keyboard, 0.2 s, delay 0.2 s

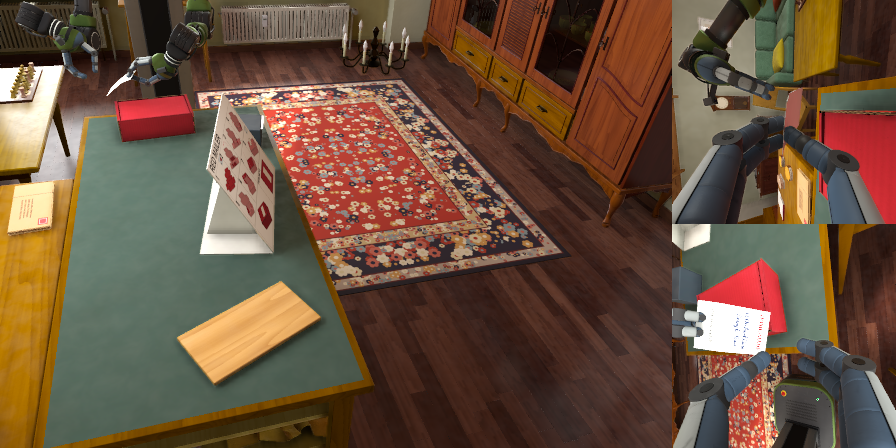R -813 766 1780, 46 86 -24, -88 40 -26, 28, tips 0 -23 145, 12 22 147, -12 22 147. L -657 764 1766, -95 31 -4, 31 95 2, 0, tips 0 7 144, 12 -6 146, -12 -5 147. Base. Camera 942, 4 61 79, 100 -6 0

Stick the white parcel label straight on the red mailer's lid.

R> d1 f2 s12 L> d3 r1 i1 q8 l1 thumb 0 1 1 index 0 1 0
